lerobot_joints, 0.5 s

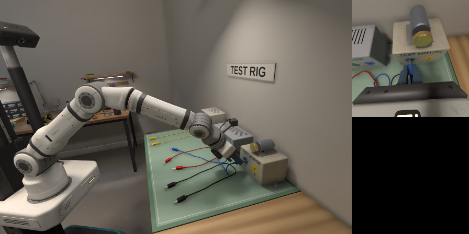R joints -4 49 66 25 28 -37, 870 99 57, 61 24 -76, 38 -93 1, 11. Torso joints 362. Camera 760 -465 442, -19 92 -33, 98 17 -9
{"j1.pos": -3.8, "j2.pos": 48.6, "j3.pos": 66.2, "j4.pos": 25.0, "j5.pos": 28.1, "j6.pos": -36.9, "grip.pos": 10, "t1.pos": 362.0}

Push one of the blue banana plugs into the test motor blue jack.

{"j1.pos": -4.2, "j2.pos": 50.8, "j3.pos": 62.4, "j4.pos": 24.7, "j5.pos": 28.7, "j6.pos": -35.8, "grip.pos": 0, "t1.pos": 362.0}
